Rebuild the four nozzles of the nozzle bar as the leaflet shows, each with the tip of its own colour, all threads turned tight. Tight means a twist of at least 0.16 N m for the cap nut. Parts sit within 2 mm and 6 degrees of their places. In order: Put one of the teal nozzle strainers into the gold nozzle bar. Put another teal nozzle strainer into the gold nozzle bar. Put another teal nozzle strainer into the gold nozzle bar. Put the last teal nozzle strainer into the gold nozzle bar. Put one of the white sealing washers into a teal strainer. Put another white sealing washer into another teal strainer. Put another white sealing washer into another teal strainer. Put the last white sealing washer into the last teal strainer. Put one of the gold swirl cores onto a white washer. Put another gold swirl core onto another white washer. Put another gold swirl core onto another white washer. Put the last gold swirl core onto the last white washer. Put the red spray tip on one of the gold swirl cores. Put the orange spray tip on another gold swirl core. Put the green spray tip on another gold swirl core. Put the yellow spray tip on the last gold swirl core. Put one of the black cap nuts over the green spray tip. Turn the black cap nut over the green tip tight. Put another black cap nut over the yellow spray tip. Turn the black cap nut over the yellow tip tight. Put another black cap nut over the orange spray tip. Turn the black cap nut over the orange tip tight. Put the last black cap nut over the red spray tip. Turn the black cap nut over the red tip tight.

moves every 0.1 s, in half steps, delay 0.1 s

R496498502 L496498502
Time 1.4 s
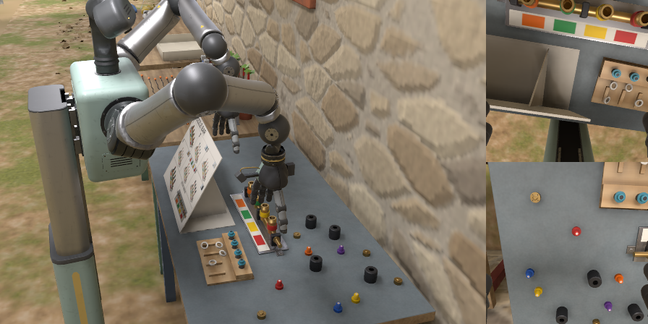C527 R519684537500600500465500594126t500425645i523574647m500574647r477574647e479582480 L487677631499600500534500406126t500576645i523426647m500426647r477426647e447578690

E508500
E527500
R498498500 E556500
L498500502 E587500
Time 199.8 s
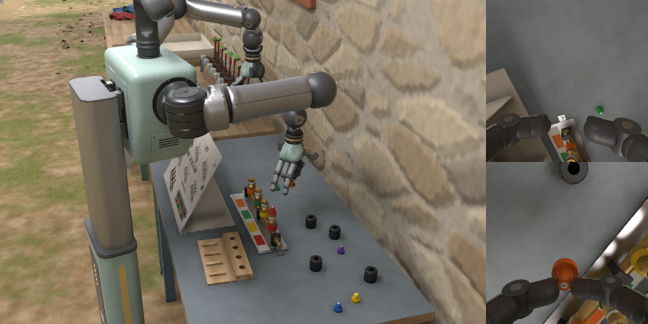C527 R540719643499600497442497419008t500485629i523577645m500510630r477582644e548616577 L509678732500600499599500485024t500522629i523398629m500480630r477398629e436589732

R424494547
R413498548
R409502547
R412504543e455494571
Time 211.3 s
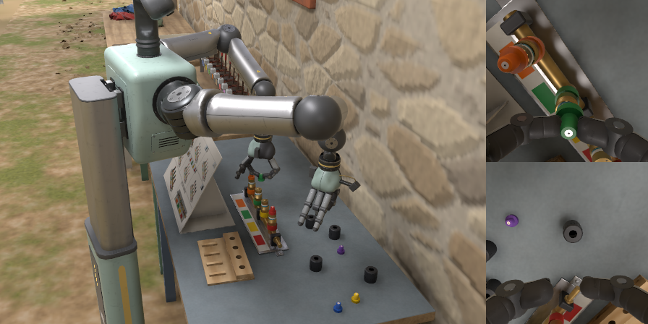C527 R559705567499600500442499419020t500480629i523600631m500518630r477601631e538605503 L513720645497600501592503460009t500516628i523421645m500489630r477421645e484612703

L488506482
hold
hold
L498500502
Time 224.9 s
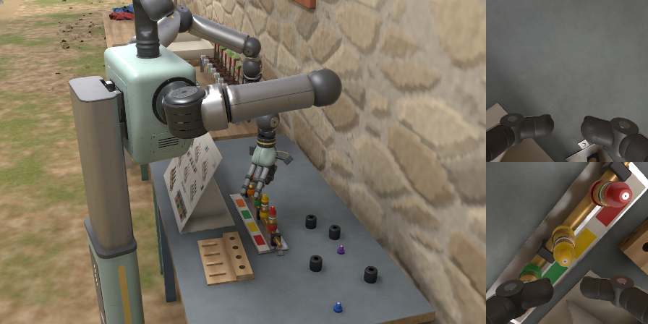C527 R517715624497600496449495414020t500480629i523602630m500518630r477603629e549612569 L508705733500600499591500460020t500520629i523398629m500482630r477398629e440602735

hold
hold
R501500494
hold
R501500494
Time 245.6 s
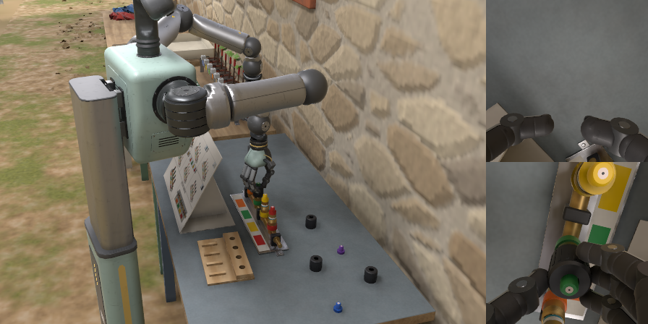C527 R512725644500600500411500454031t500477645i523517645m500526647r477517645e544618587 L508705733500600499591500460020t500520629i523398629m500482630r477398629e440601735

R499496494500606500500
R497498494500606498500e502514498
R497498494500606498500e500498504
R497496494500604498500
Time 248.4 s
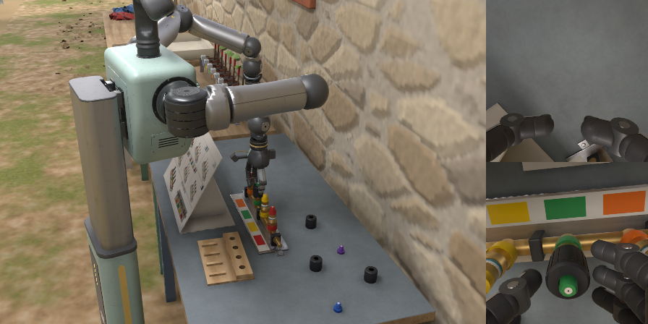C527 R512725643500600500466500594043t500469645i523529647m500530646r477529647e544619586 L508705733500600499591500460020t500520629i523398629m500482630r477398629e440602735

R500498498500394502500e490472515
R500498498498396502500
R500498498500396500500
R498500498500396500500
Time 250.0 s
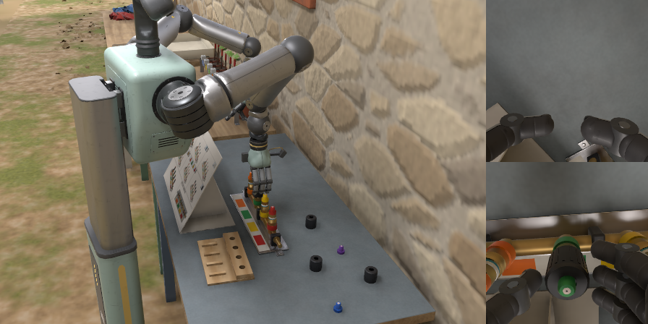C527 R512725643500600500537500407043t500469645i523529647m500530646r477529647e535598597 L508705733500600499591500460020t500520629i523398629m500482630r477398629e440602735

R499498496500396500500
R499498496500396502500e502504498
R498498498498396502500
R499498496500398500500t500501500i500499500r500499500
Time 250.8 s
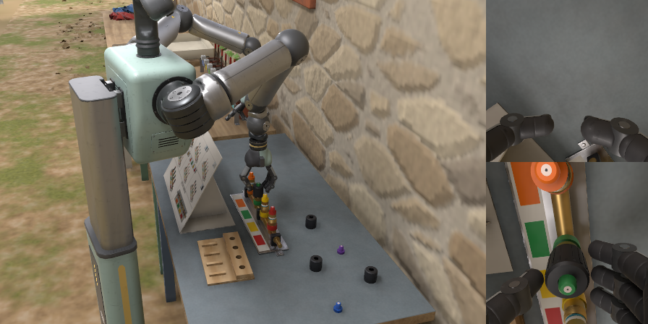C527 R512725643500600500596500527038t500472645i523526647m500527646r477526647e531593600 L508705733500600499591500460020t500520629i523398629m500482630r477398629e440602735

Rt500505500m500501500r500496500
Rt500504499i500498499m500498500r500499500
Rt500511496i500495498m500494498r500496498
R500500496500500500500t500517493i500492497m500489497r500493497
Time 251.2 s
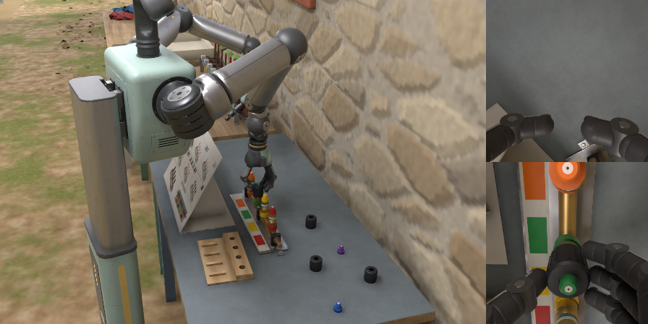C527 R512725643500600500594500535033t500475645i523521647m500526646r477522646e530593600 L508705733500600499591500460020t500520629i523398629m500482630r477398629e440602735

R500500498500506500500t500515495i500494498m500490498r500494498
R500498498500530500500i500495499m500488498r500495499
R502498498502558500500
R502498498502582500500t500512496m500487497
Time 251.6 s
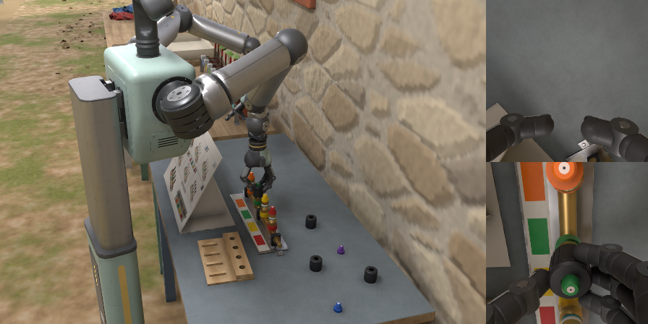C527 R511725643500600500597500526030t500478644i523515644m500526647r477516644e531594600 L508705733500600499591500460020t500520629i523398629m500482630r477398629e440602735

R502498498500598498500t500510497i500499500m500489498r500500501
R502498498500604498500t500509497i500501500m500491498r500501501
R502498498500608498500t500508498m500492498r500502501
R502498498502608498500t500507498i500502501r500502501
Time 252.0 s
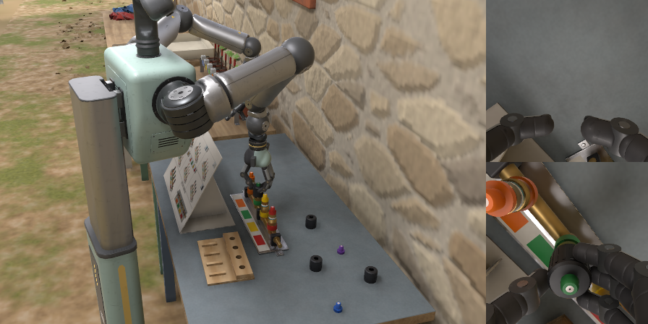C527 R511725643500600500591500459030t500478644i523514645m500525647r477515645e535599596 L508705733500600499591500460020t500520629i523398629m500482630r477398629e440602735

R502498498502606498500t500506499r500503501
R502498498500604500500t500505498i500502501
R502498498500606500500m500493498e511528489
R502500498500604498500t500505498
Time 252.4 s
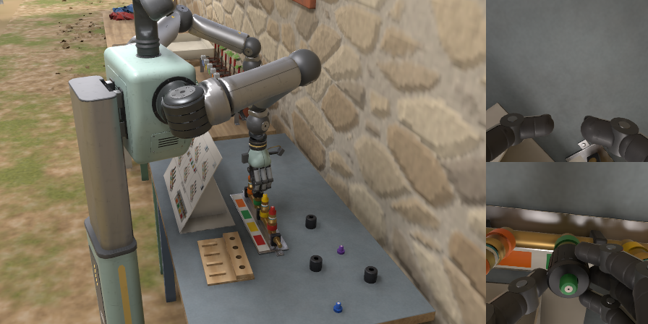C527 R512725643500600500534500406031t500477645i523516645m500525647r477517646e540607592 L508705733500600499591500460020t500520629i523398629m500482630r477398629e440602735

R502498496500604498500
R500498496502604498500t500506499
R500498496502604498500t500507498m500492498
R500498496500606498500t500508498i500499500r500499500e507528491
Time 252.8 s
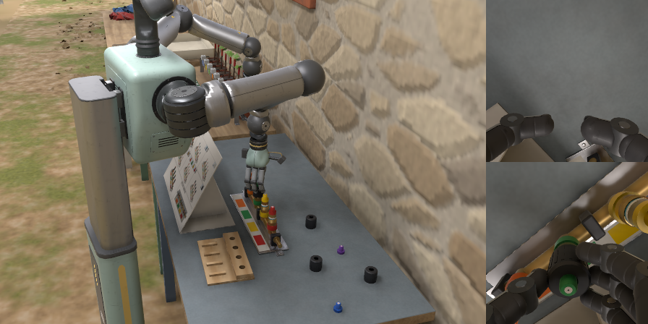C527 R512725644500600500458500409031t500477644i523517646m500525647r477518646e542613589 L508705733500600499591500460020t500520629i523398629m500482630r477398629e440602735

R500498496500604500500
R499498496500604500500t500507498
R499498496500604498500e505524495
R499498496500604498500t500506499
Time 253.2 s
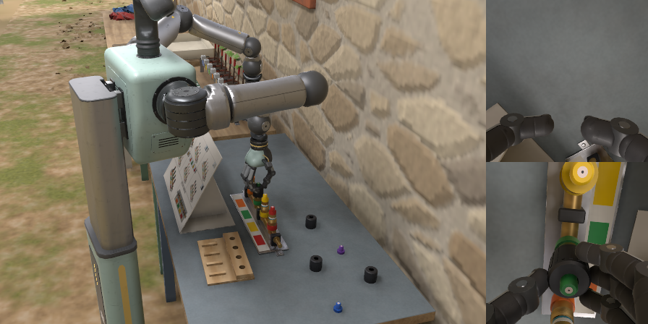C527 R513725643500600500406500467031t500477645i523516646m500525647r477517646e544619586 L508705733500600499591500460020t500520629i523398629m500482630r477398629e440602735

R499498496500604498500t500505499i500501500m500493499r500501500e503522492
R499498496502604498500e502502500
R497498496502604498500t500505499m500494499
R497498496500606500500t500504499r500501500e500502500
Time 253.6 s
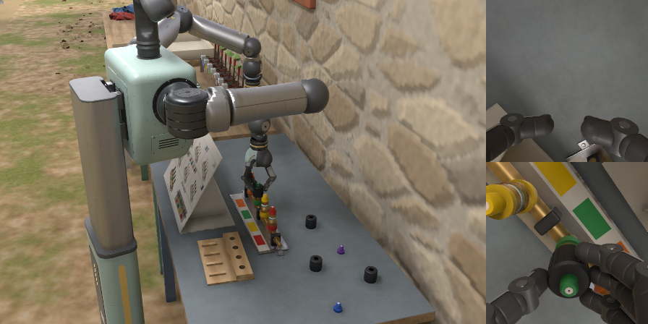C527 R513725643500600500410500543031t500477645i523516646m500525647r477517646e545622585 L508705733500600499591500460020t500520629i523398629m500482630r477398629e440602735

R497498496500606500500i500501500m500493498e500496504
R497498496500602498500t500504499m500494499
R496498498502604498500e500500500
R496498498502604500500e500494500
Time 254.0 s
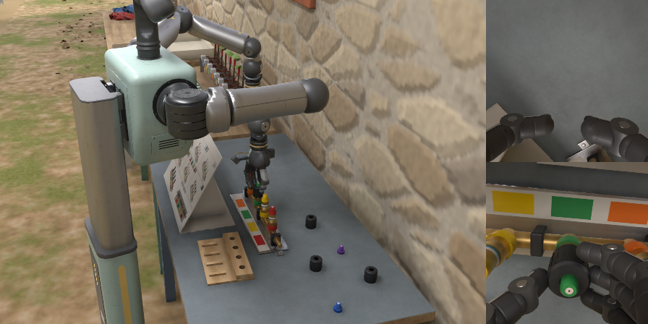C527 R512725643500600499468501595031t500476645i523517646m500525647r477518646e545624585 L508706733500600499591500460020t500520629i523398629m500482630r477398629e440603735

R496498498502598500500t500503499m500496499
R496498498500582500500t500501500m500499500
R498498498500560500500t500499500m500501500
R498498498500532500500i500501500r500501500
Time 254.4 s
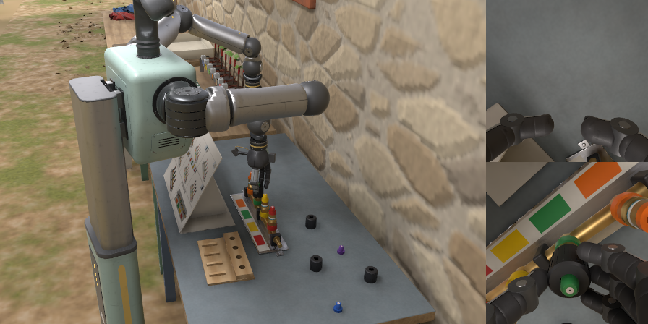C527 R512725643500600500538500593032t500476645i523517646m500526647r477518646e545625584 L508705733500600499591500460020t500520629i523398629m500482630r477398629e440602735

Rt500499500i500502500m500501500r500502500
Rt500499500m500501500
Rt500496499i500504500m500504499r500505500
Rt500493499i500509500m500506499r500508500
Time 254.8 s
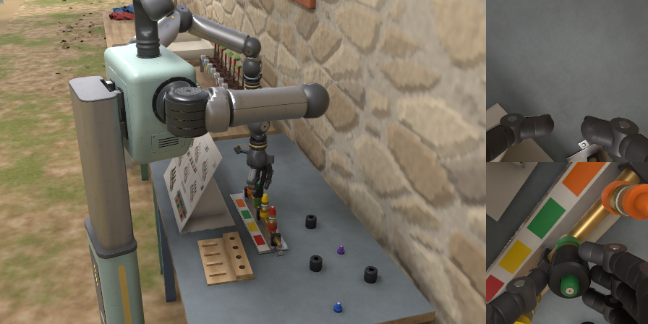C527 R512725643500600500550501586035t500474646i523519646m500527648r477520646e545626584 L508705733500600499591500460020t500520629i523398629m500482630r477398629e440602735

Rt500495500i500509501m500504500r500508501
Rt500497500m500501500
Ri500504501m500499500
R500500498500484498500m500497500r500502500
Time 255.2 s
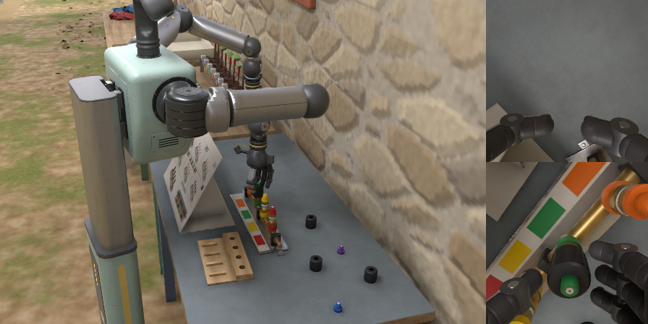C527 R512725643500600500550501587044t500470645i523527646m500532647r477528647e545626584 L508705733500600499591500460020t500520629i523398629m500482630r477398629e440602735

R500500498500458500500e497482508
R500498498500430500500
R500498496500410500500
R499500496500398502500
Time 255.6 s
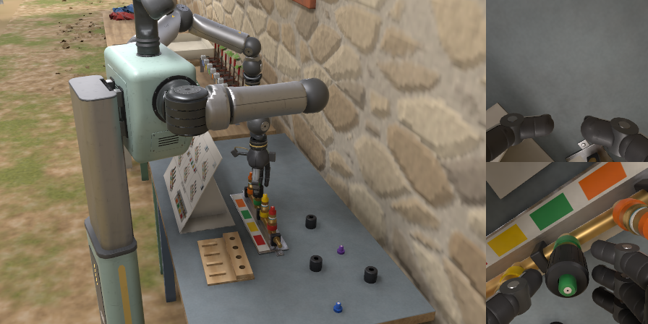C527 R512725643500600500513500599042t500469645i523529647m500529647r477529647e544623585 L508705733500600499591500460020t500520629i523398629m500482630r477398629e440601735

R500498498500394502500e497472508
R502498498500394500500
R500498498500394500500
R498496498500394502500e490470515
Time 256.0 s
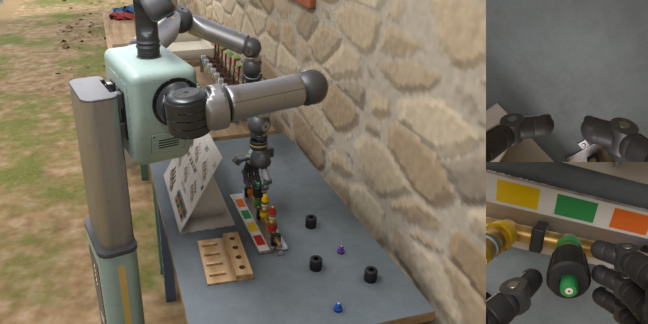C527 R513725643500600500438500578042t500469645i523529647m500529647r477529647e544618587 L508705733500600499591500460020t500520629i523398629m500482630r477398629e440602735

R499498496498394502500
R500498498500394500500
R498500498500394502500e488474515
R500498498500394502500
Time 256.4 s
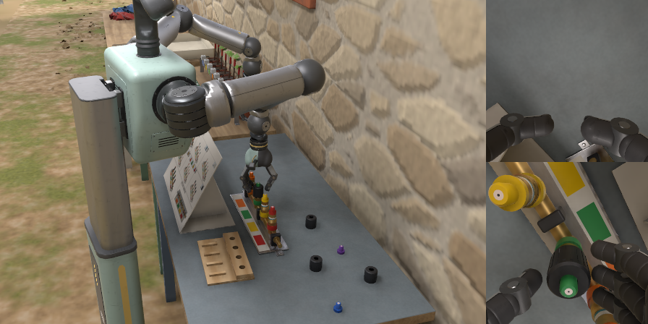C527 R512725643500600500400500510042t500469645i523529647m500529647r477529647e542611590 L508705733500600499591500460020t500520629i523398629m500482630r477398629e440602735

R500498498500394500500
R498498498500392500500e484470518
R498498500500392502500
R498498498500396502500
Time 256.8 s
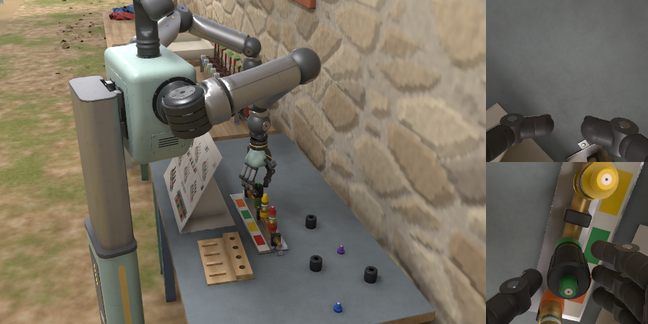C527 R512725643500600500424500435042t500469645i523529647m500529647r477529647e539605593 L508705733500600499591500460020t500520629i523398629m500482630r477398629e440602735

R499500496500394500500e479472520
R499498496500392500500
R496498498500394502500e493492507
R496498498500396502500
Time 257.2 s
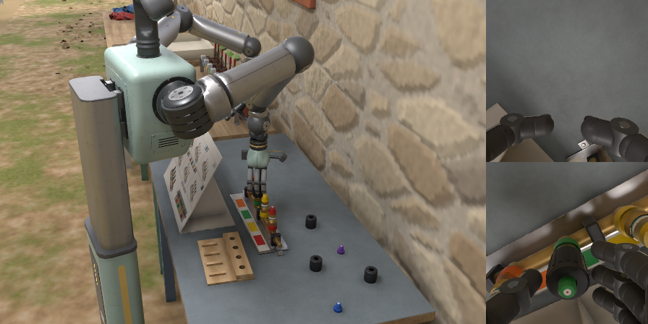C527 R512725643500600500495500400042t500469645i523529647m500529647r477529647e534598597 L508705733500600499591500460020t500520629i523398629m500482630r477398629e440602735

R499500496500394502500e502502498
R499498496500404500500
R499498496500424500500e502502498
R498498498500450500500e506514497
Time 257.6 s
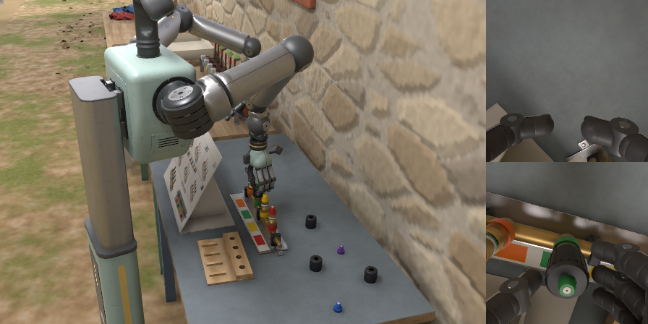C527 R512725643500600500563500423042t500469645i523529647m500529647r477529647e534597597 L508705733500600499591500460020t500520629i523398629m500482630r477398629e440602735

R500500498500478500500
hold
Rt500501500i500499500m500499500
Rt500504500i500496500m500495500r500496500
Rt500508500i500492500m500492500r500493500
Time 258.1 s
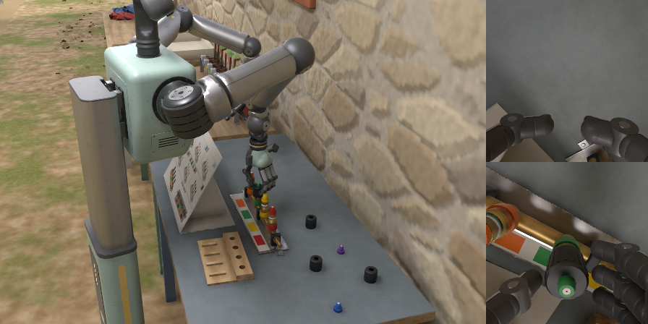C527 R512725643500600500575500434042t500469645i523529647m500529647r477529647e535599597 L508705733500600499591500460020t500520629i523398629m500482630r477398629e440602735

Rt500510500i500490500m500489500r500490500
Rt500505500i500495500m500494500r500490500
Rt500500499i500494500m500500499r500495500
Rt500503499i500499500m500496499r500500499
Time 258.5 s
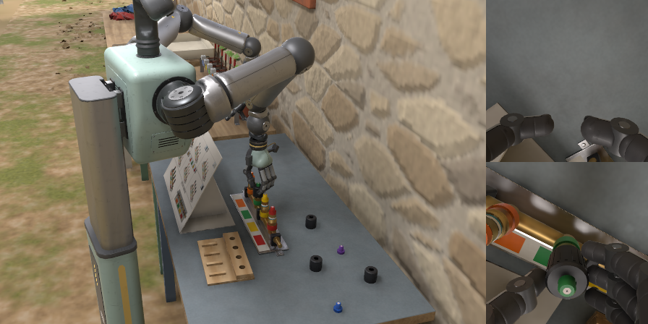C527 R512725643500600500575500434032t500475646i523520647m500524648r477521647e535599597 L508705733500600499591500460020t500520629i523398629m500482630r477398629e440602735

Rt500513496i500494498m500491497r500497498
Rt500523492i500491497m500485496r500492497
Rt500528488i500488495m500482494r500488496
Rm500481494
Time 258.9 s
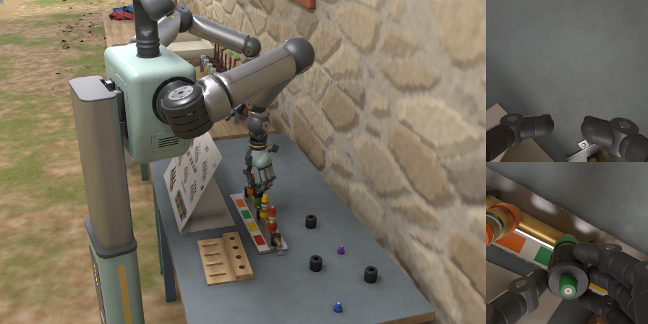C527 R512725643500600500575500434030t500477645i523513645m500524647r477515645e535599597 L508705733500600499591500460020t500520629i523398629m500482630r477398629e440602735

R501498494t500525489i500494498m500479493
Rt500523490i500498500m500478493r500498500
Rt500522491r500499500
Rt500521491i500500501
Rt500519492m500479494
R503498494500516500500t500519493i500501500m500480494r500499500
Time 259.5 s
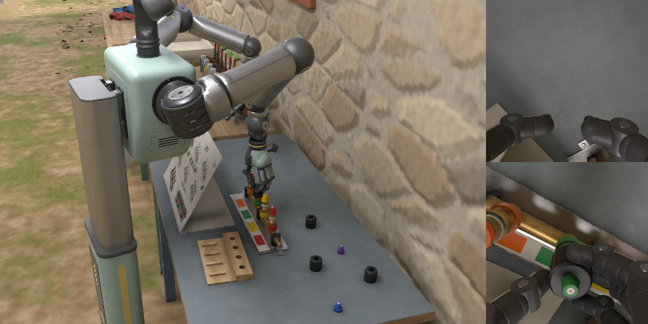C527 R511725644500600500575500434029t500479644i523509644m500525647r477510644e535599597 L508705733500600499591500460020t500520629i523398629m500482630r477398629e440602735

R503498494500542500500t500518493r500501500
R503498494502568500500
R503498494502590498500t500517493m500481494
R501498494500602498500
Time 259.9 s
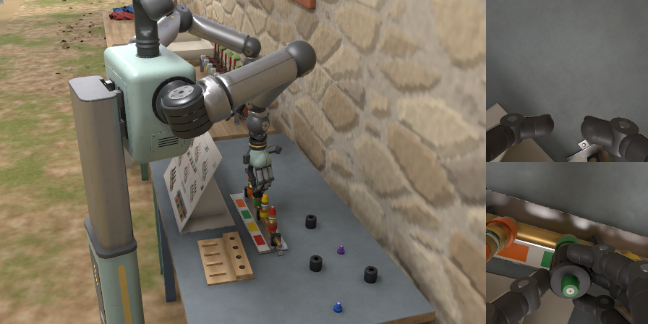C527 R512725644500600500553500415029t500479644i523509644m500525647r477511644e537601595 L508705733500600499591500460020t500520629i523398629m500482630r477398629e440602735

R501498494500606500500t500518493r500499500
R501498494500606500500e514528486
R501498494502606498500
R499498494502606498500
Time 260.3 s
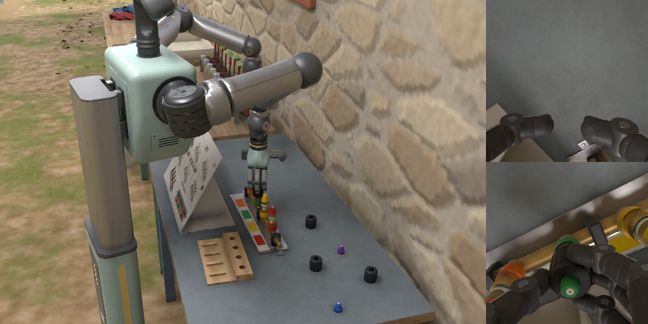C527 R512725644500600500479499402029t500479644i523510644m500525647r477511644e540608592 L508705733500600499591500460020t500520629i523398629m500482630r477398629e440602735

R499496494500606498500
R499496496500606500500
R497498496502604498500e510526487
R497496496502600498500
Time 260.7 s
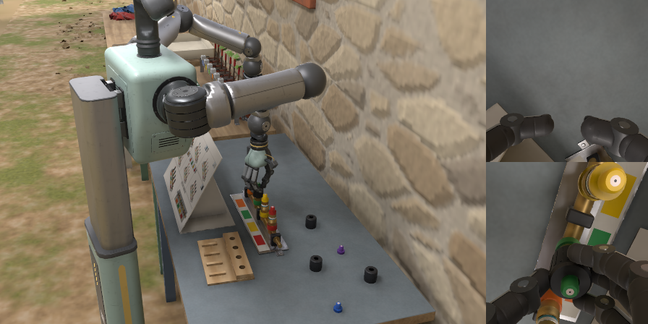C527 R513726643500600499416499446029t500478645i523510644m500525647r477511644e543615588 L508705733500600499591500460020t500520629i523398629m500482630r477398629e440602735

R497496496500590498500
R496496498500574500500
R496496498502562498500
R496496498502554498500e502508496
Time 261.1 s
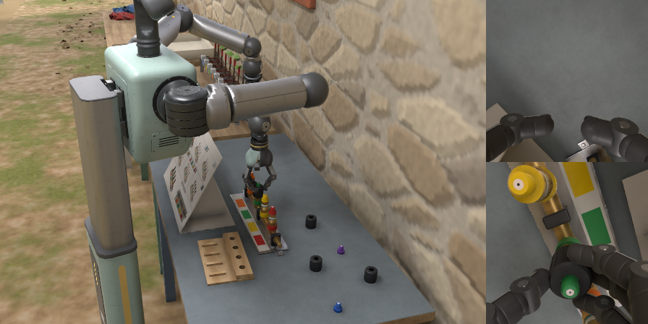C527 R513726643500600499401500510029t500478645i523510644m500525647r477511644e544620586 L508705733500600499591500460020t500520629i523398629m500482630r477398629e440601735

R496496498500552500500
R496496500500550500500
R496496500500550498500
R496496500500552498500
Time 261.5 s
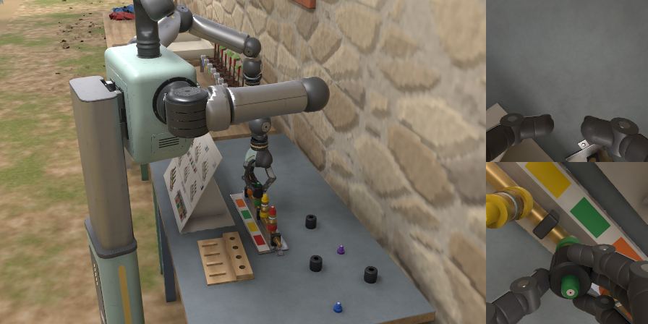C527 R513726643500600500412500548029t500478645i523510644m500525647r477511644e545622585 L508705733500600499591500460020t500520629i523398629m500482630r477398629e440602735

R496496500500552498500i500502501e497492506
R498496500500542498500e499480510
R498496500500528500500
R498498498500498500500
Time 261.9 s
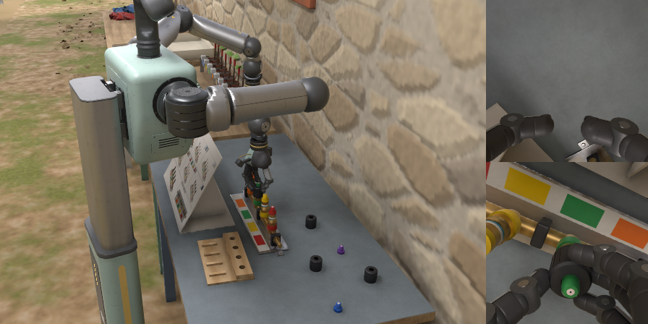C527 R513726643500600500434501575029t500479645i523511644m500525647r477512644e544622586 L508705733500600499591500460020t500520629i523398629m500482630r477398629e440602735

hold
Rt500517494i500499500r500498499
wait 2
Rt500515494m500483495
Rt500507498m500492498r500499500
Rt500499500i500501500m500500501r500501500
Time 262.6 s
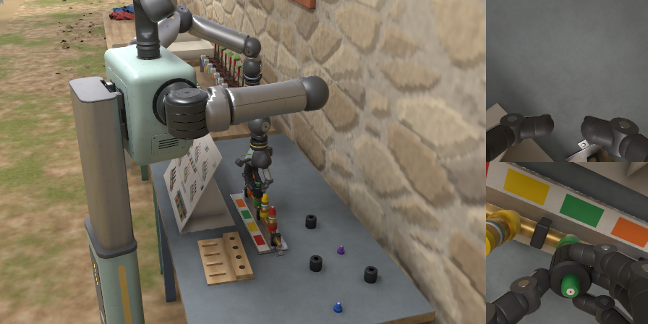C527 R513725643500600499433500574032t500477645i523512645m500526648r477511644e544621586 L508705733500600499591500460020t500520629i523398629m500482630r477398629e440602735

Rm500501500
Ri500502500
Rt500500499i500502500m500501499r500502500
Rt500499499i500503500m500502499r500503500
Rt500495500i500508501m500505500r500508501
Rt500490500i500515502m500507500r500515502
Rt500490500i500515501r500515502
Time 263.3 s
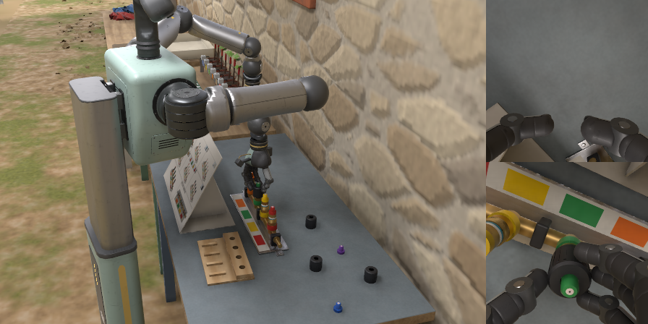C527 R513725643500600499433501574038t500474645i523517645m500530647r477516644e544621586 L508705733500600499591500460020t500520629i523398629m500482630r477398629e440602735

Rt500494500i500511501m500502499r500512502
Rt500498500
Ri500503500m500498499
R500492496m500498500r500502500
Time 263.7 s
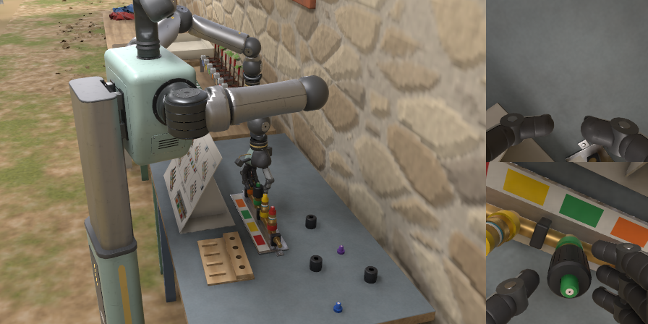C527 R513725643500600499433501574048t500467645i523529646m500533647r477529646e544621586 L508705733500600499591500460020t500520629i523398629m500482630r477398629e440602735

R499482496t500499500i500502500m500499500r500502500
R498464498t500498500i500503500m500501500r500503500
R500448498e496448501
R509446491500494500500e499438492
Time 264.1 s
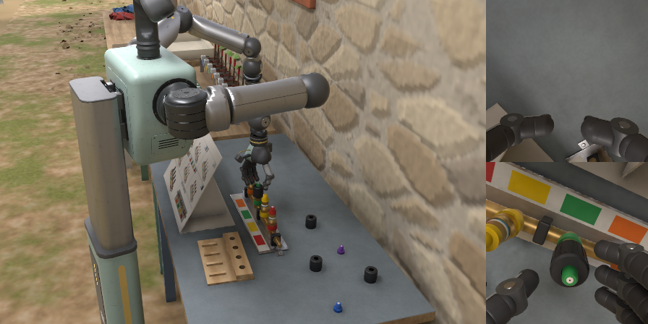C527 R513720643500600500433500574048t500466645i523532646m500532646r477532646e545619585 L508705733500600499591500460020t500520629i523398629m500482630r477398629e440602735

R520456484500486500500e505454478
R540468473500478500500
R557482461500470500500
R562494453500464502500
